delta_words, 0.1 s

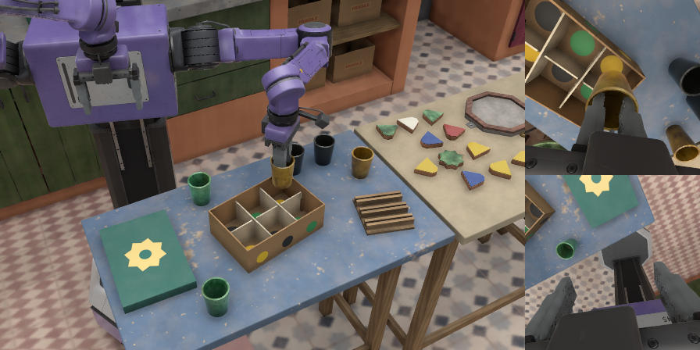R -315 664 931, 0 100 0, -99 0 -14, 94. L 38 851 963, 0 100 0, 40 -1 92, 20. Base. Camera 1010, -1 68 73, 100 1 0

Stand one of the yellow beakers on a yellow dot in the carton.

R right 0 L left 1 down 3 tipaway 0 open 2 B500500500
